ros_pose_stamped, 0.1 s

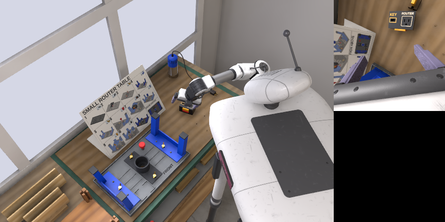R 541 226 166, 37 20 -91, -27 -91 -31, 105. Base. Camera -457 456 1392, 62 -9 -78, -19 -98 -4
pose: {position: {x: 0.5413, y: 0.2258, z: 0.1664}, orientation: {x: -0.962, y: 0.164, z: -0.170, w: 0.133}}
gripper: {position: 0.1054}
base: {forward: 0.0000, left: 0.0000, turn_left: 0.000}

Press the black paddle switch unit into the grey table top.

pose: {position: {x: 0.5810, y: 0.2001, z: 0.1498}, orientation: {x: -0.953, y: 0.240, z: -0.179, w: 0.039}}
